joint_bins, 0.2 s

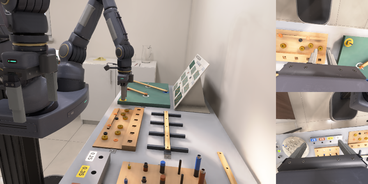R joints 16 -10 -15 113 -21 67 -25, 268 -421 255, 0 0 -100, 0 100 0, 110. L joints -23 30 -11 126 -28 32 38, 351 143 89, 0 1 -100, -2 100 1, 31. Torso joints 531. Base. Camera 538 -801 430, -12 94 -31, 99 13 4

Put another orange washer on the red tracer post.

128 128 128 128 128 128 128 255 102 141 129 132 130 119 157 72 128 128 128 128
